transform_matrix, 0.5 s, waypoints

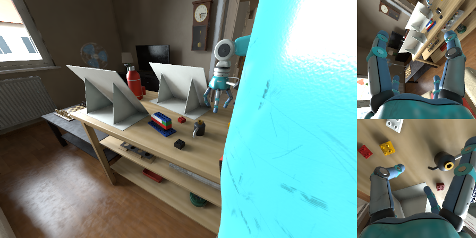R 228 -598 123, 0 0 -100, 97 22 0, 59, tips 0 -40 124, 96 0 108, 0 33 123, -96 0 108. L 421 310 407, 13 -96 -26, -96 -6 -26, 126, tips 0 73 123, 73 0 123, 0 -73 123, -73 0 123. Base. Head -60 30. Camera 122 -78 340, 44 -75 -50, -86 -51 0
right matrix: -0.224 0.975 0.003 0.228 0.975 0.224 -0.002 -0.598 -0.003 0.002 -1.000 0.123; gripper: 0.059; thumb: 0.000 -0.040 0.124; index: 0.096 0.000 0.108; middle: 0.000 0.033 0.123; ring: -0.096 0.000 0.108
left matrix: -0.228 -0.965 0.132 0.421 -0.281 -0.065 -0.957 0.310 0.932 -0.255 -0.256 0.407; gripper: 0.126; thumb: 0.000 0.073 0.123; index: 0.073 0.000 0.123; middle: 0.000 -0.073 0.123; ring: -0.073 0.000 0.123
base: 0.000 0.000 0.000
head: -1.041 0.528

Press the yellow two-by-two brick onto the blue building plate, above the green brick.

right matrix: 0.238 0.971 0.000 0.143 0.971 -0.238 -0.002 -0.653 -0.002 0.000 -1.000 0.086; gripper: 0.031; thumb: 0.000 -0.027 0.121; index: 0.095 0.000 0.110; middle: 0.000 0.023 0.121; ring: -0.095 0.000 0.110
left matrix: -0.228 -0.964 0.133 0.421 -0.282 -0.066 -0.957 0.310 0.932 -0.256 -0.257 0.407
head: -1.040 0.528
